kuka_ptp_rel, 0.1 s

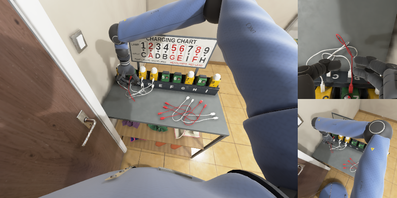R joints 103 3 -111 92 -69 12 96, 729 168 128, 1 1 -100, 13 99 1, 28, tips 0 -26 159, 15 25 160, -15 25 160. Torso joints 702. Base. Camera 133 0 711, 62 2 -79, 3 -100 0

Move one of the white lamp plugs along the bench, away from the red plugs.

PTP_REL {A1 0.27, A2 2.56, A3 -0.32, A4 3.01, A5 0.43, A6 -1.14, A7 1.82}
GRIP(28.0)
